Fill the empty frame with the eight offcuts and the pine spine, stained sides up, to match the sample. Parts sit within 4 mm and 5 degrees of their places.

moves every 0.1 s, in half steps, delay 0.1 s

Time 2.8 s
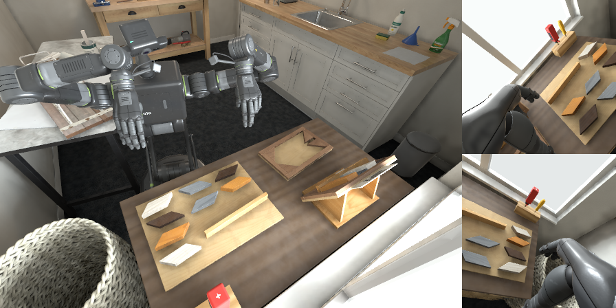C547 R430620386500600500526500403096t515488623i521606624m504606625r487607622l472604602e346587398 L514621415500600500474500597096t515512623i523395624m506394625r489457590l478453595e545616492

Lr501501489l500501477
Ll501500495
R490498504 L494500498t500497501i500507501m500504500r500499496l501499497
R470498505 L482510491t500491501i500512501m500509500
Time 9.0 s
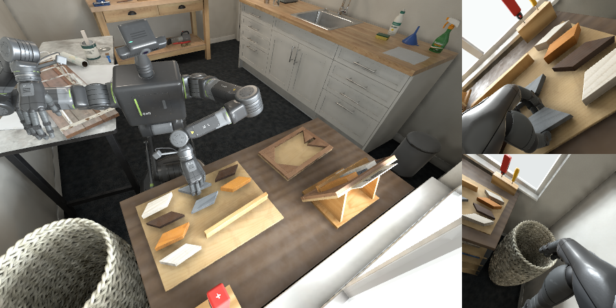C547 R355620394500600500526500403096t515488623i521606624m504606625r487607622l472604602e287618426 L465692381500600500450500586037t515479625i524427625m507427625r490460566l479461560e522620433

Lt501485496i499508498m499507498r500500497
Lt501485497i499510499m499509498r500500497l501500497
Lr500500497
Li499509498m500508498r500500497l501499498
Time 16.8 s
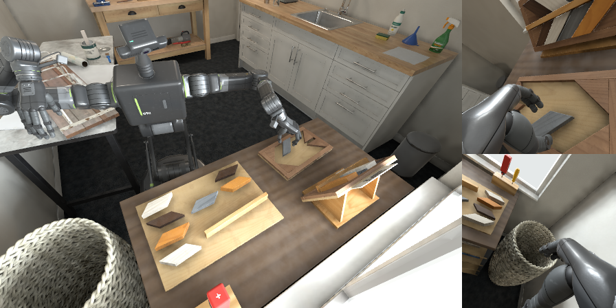C547 R356619395500600500526500403096t515488623i521606624m504606625r487607622l472604602e287618426 L571680439502600503402501520052t515486624i523419625m506419625r490459559l478459553e541645521

L413492430500522502500
L409498430500524502500r500500502l500500502
L409498430500522502500r500500502
L411498430500522502500r500500502
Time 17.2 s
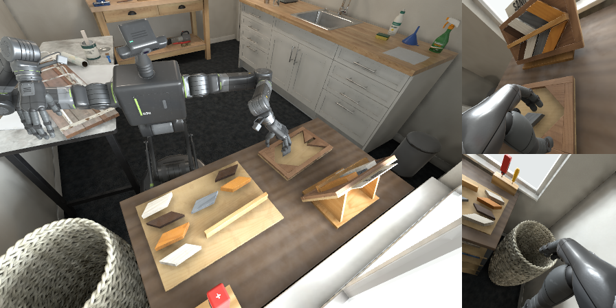C547 R356620395500600500526500403096t515488623i521606624m504606625r487607622l472604602e287618426 L554677426502600503406501535055t515488624i523418625m506418625r490460564l478460557e545638511

L411498430500522500500l501500501e510454420
Re498496508 L411498430498522500500e504450418
Re502502496 L409498430498522502500
L411500430500522502500l500501501
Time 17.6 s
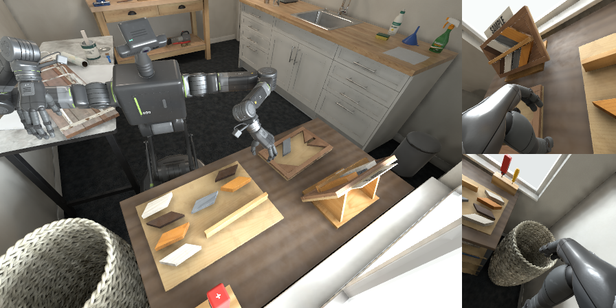C547 R356619394500600500526500403096t515488623i521606624m504606625r487607622l472604602e286617427 L536677411502600502413500549055t515489624i523418625m506418625r490460566l479460559e547629495

L411496428500524502500
L411498430498524502500
L411498432498522502500
L413498432498522502500e468472408
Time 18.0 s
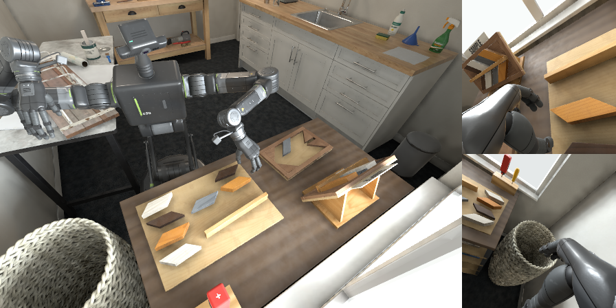C547 R356620394500600500526500403096t515488623i521606624m504606625r487607622l472604602e287618425 L519677397501600502421500562055t515489624i523418625m506418625r490460566l479461560e545621476

L411498432498522500500e462472408
L411496432498522500500e460476414
L411498432498522502500e456482416
L413498432500522502500
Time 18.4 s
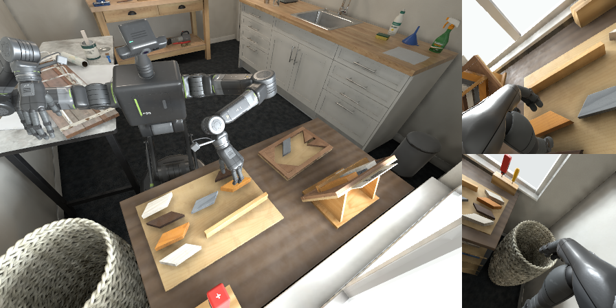C547 R355620394500600500526500403096t515488623i521606624m504606625r487607622l472604602e287619425 L499677381501600501433500574055t515489624i523418625m506418625r490460566l479461560e535615454

L413498434498522502500
L421506440498520500500
L432514447498518502500
L452528462498516502500e466512456
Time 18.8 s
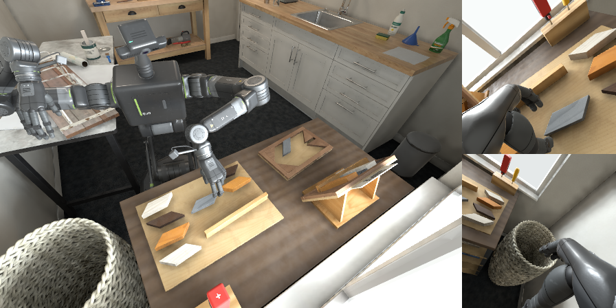C547 R355620394500600500526500403096t515488623i521606624m504606625r487607622l472604602e287619425 L482678368501600501444500583055t515489624i523418625m506418625r490460566l479461560e526615439

L471536479498514502500
L488536493
L498528500
L502516502
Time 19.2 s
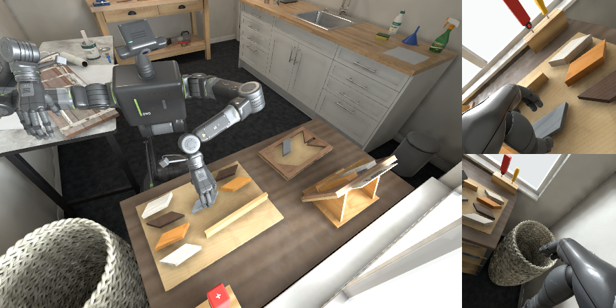C547 R355620394500600500526500403096t515488623i521606624m504606625r487607622l472604602e287619425 L476684364500600501451500587055t515489624i523418625m506418625r490460566l479461560e523617436

hold
hold
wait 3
L504496502
hold
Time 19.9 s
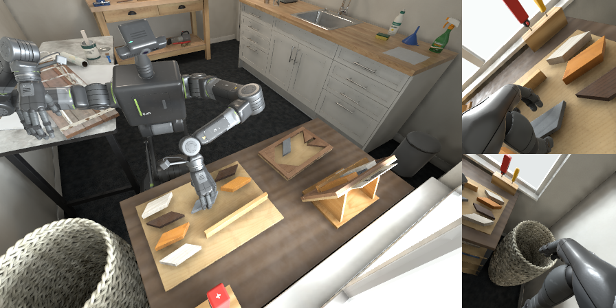C547 R355620394500600500526500403096t515488623i521606624m504606625r487607622l472604602e287619425 L476686364500600500451500587055t515489624i523418625m506418625r490460566l479461560e524619436

hold
hold
L500508502t500497500i501503500m500503500
L500516502t500491500i501508500m500508500
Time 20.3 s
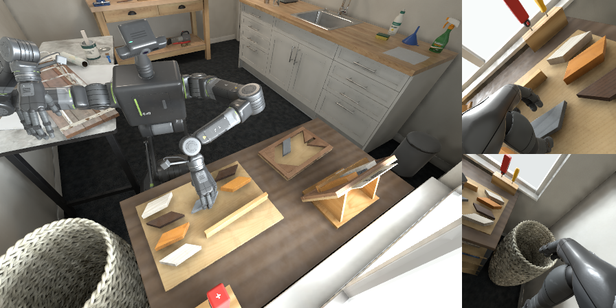C547 R355620394500600500526500403096t515488623i521606624m504606625r487607622l472604602e287619425 L477686364500600500451500587055t515488624i523418625m506418625r490460566l479461560e524619436

L500524502t500488500i500512500m500512500
L502522502t500489500i500511500m500511500
L502516502t500497500i500502500m500502500l500500499
L502510502t501491498i499503499m500503498r500500498l500499498
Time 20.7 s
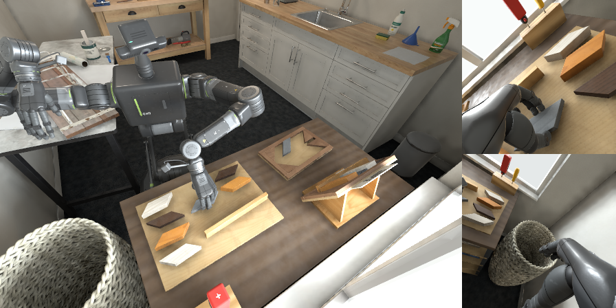C547 R355620394500600500526500403096t515488623i521606624m504606625r487607622l472604602e287619425 L477690363500600500451500587035t515479624i524429626m506429626r490460566l479461560e524621435

L502506502t502484496i499506498m500506497r500500497l501500497
Li499508498r500500497l501499497
Lt501484496i499509498m500508498r500500497
L502498502r500500497l501500498
L502484502t501484497r500500497l500500498
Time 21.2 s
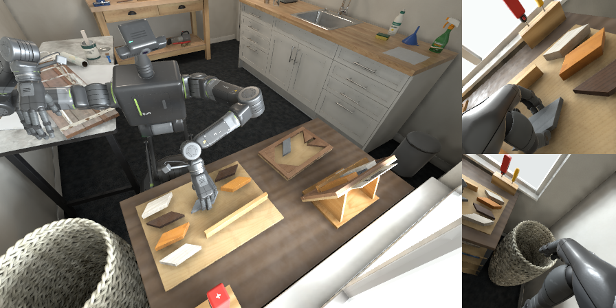C547 R355620394500600500526500403096t515488623i521606624m504606625r487607622l472604602e287619425 L477691364500600500451500587033t515477624i524429625m506429624r490460562l479460556e524622435

L502468502r500500497l500500498e500478506
L508444506498504500500
L517432513500506500500r500499497l500499498
L547436530500510500500
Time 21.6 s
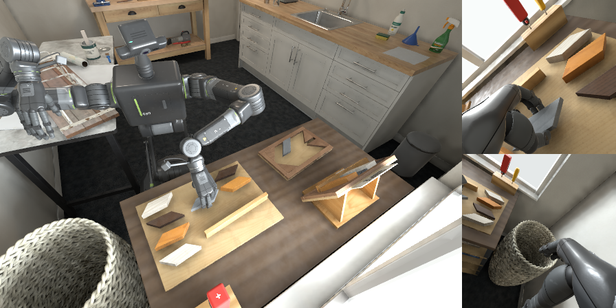C547 R355620394500600500526500403096t515488623i521606624m504606625r487607622l472604602e287619425 L477686364500600500451500587033t515478624i524429625m507429625r490460559l479460554e524618436

L572450544500514500500
L591474556500516500500r499499499l500499499e567502599
L599488559500516500500e563510605
L601498561500516500500
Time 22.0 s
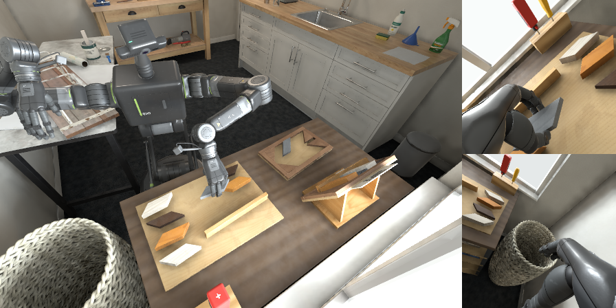C547 R355620394500600500526500403096t515488623i521606624m504606625r487607622l472604602e287619425 L489676371500600500459500591033t515477624i524429625m507429625r490459557l478459552e534616451

L601498561500516500500r500499499l500500499
L599498563500516500500
L599498561500516500500
L597498561502516500500
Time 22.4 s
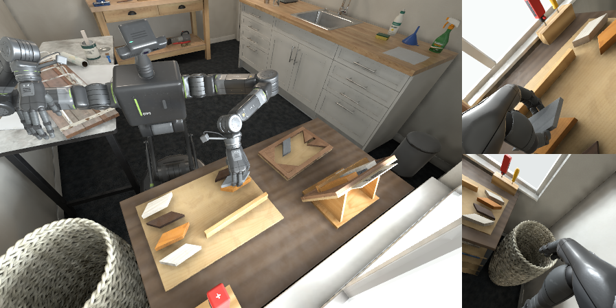C547 R356620394500600500526500403096t515488623i521606624m504606625r487607622l472604602e287619425 L510676383500600500469500595033t515477624i524429625m507429625r490458556l478459551e545622474

L599498561502516500500
L599496559500516500500
L599498561500516498500
L597498561500516498500
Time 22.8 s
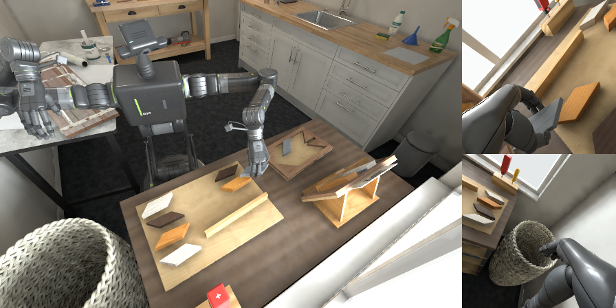C547 R356620394500600500526500403096t515488623i521606624m504606625r487607622l472604602e287619425 L529676395500600500480500598033t515477624i524429625m507429625r490457556l478459551e547631495

L597498561500518500500
L599498559500518500500
L599498559500516498500
L599498559500516498500
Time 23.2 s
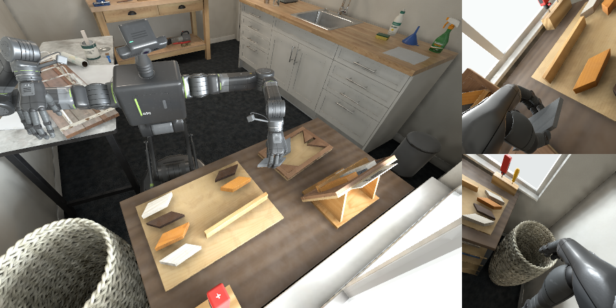C547 R356620395500600500526500403096t515488623i521606624m504606625r487607622l472604602e287619425 L549676407500600500492500600033t515477624i524429625m507429625r490457556l478459551e546637509

L599498561500516498500e491516524
L595498559502516500500e493512512
L593502557502516500500e498506502
L586506550500516498500e498498496
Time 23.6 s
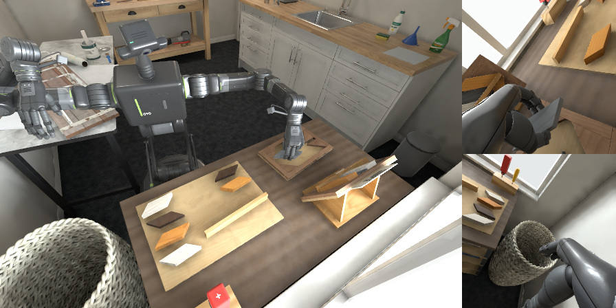C547 R356620395500600500526500403096t515488623i521606624m504606625r487607622l472604602e287619425 L569676419500600500502500600033t515477624i524429625m507429625r490457556l478459551e544640514

L572518544500514498500e500496494
L547530530500510498500e502498494
L527540517502506500500e502500494
L512536507
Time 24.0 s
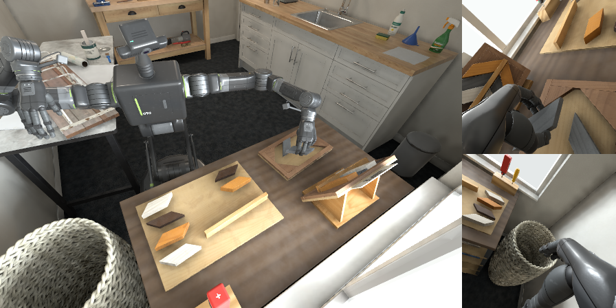C547 R356619395500600500526500403096t515488623i521606624m504606625r487607622l472604602e287619425 L584680428500600499512500599033t515477624i524429625m507429625r490457556l478459551e545640513

L504526502500502498500
L498512500
hold
hold
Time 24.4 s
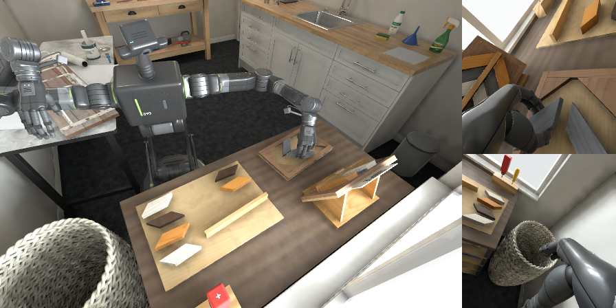C547 R356619395500600500526500403096t515488623i521606624m504606625r487607622l472604602e287619425 L586686429501600500514500599033t515477624i524429625m507429625r490457556l478459551e545640513

hold
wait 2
L496496500
L496496498
L496496498
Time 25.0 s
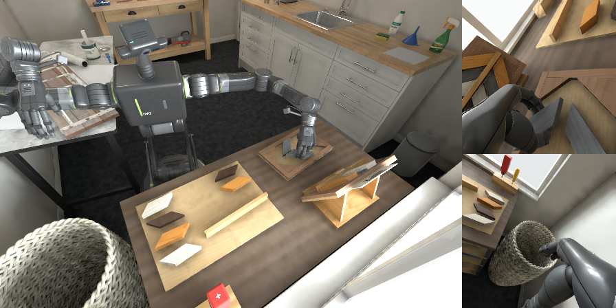C547 R356620395500600500526500403096t515488623i521606624m504606625r487607622l472604602e287619425 L585686429501600500514500599033t515477624i524429625m507429625r490457556l478459551e545640513

hold
Li500508499r500499500
hold
hold
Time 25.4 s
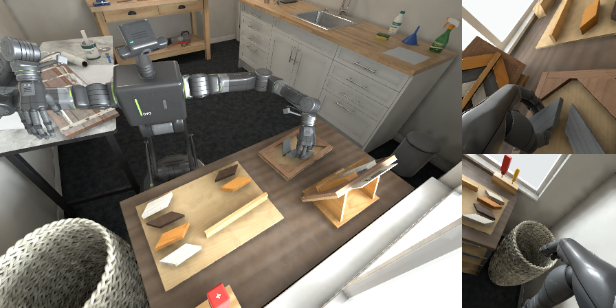C547 R356620395500600500526500403096t515488623i521606624m504606625r487607622l472604602e287619425 L585686428501600500514500599033t515477624i524429625m507429625r490457556l478459551e545640513

L498502500500500502500
L498506500
L500510498
L500510498500498500500
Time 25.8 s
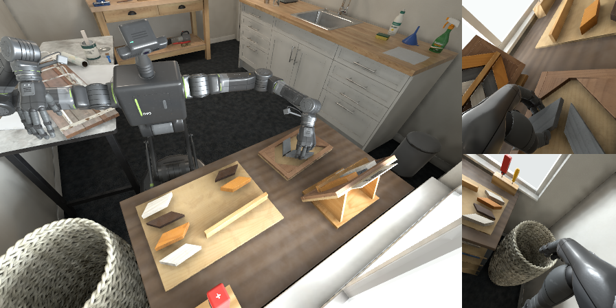C547 R356620395500600500526500403096t515488623i521606624m504606625r487607622l472604602e287619425 L585687428500600500514500599033t515477624i524429626m507429625r490457556l478459551e545640513

L500510500
L498508502
L498508500
L500508500
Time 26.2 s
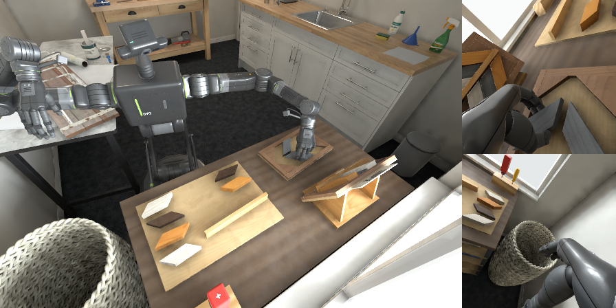C547 R356619395500600500526500403096t515488623i521606624m504606625r487607622l472604602e287619425 L585690428500600500513500599033t515477624i524429626m507429625r490457556l478459551e545640513

L502508498
L504504500t502483496m499507498
L504500498
L502500500
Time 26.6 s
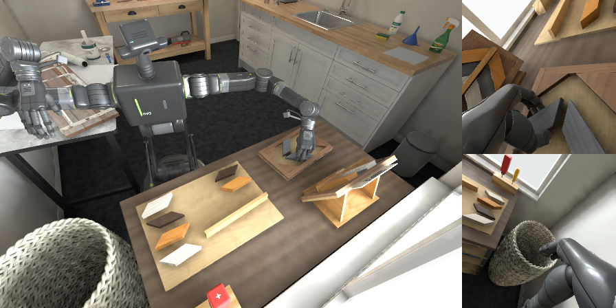C547 R356620395500600500526500403096t515488623i521606624m504606625r487607622l472604602e287619425 L586691428500600500513500599033t515477624i524429626m506429625r490457556l478459551e545640512

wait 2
L500500500t501492498i499504499m500504499
Lt500501500i500501500m500501500
L502500500i500499500m500499500
L502496500t500501500i500498500m500498500
L500482500t500501500i500497500m500497500
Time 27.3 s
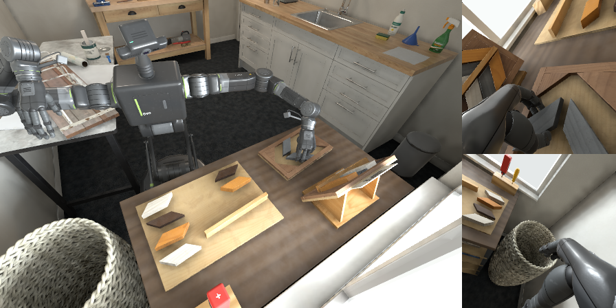C547 R356620395500600500526500403096t515488623i521606624m504606625r487607622l472604602e287619425 L586691428500600500513500599036t515479624i524429626m506428625r490457556l478459551e545639512

L498464500t500502500i500497500m500497500
L486442495500496500500t500505500i500495500m500496500r500502503l500501503
L472432491500490500500t500504500r500501503
L443440483500484498500r500502506l501502506
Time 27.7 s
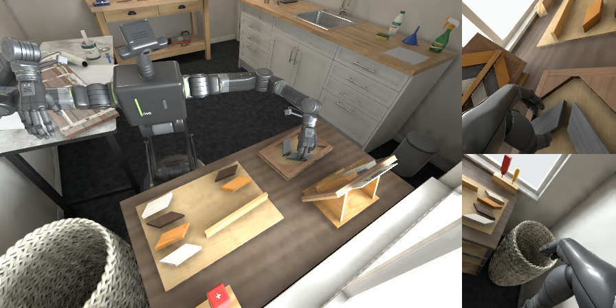C547 R356619395500600500526500403096t515488623i521606624m504606625r487607622l472604602e287619425 L586686428499600500512500599042t515482624i524424626m506424625r490457557l478459551e545639512

L415458476500482500500
L397478469500482500500i499500500l500500503e489516523
L391490467500482500500r500500502l500500502e493514516
L391498467500480500500r500500502e496510508
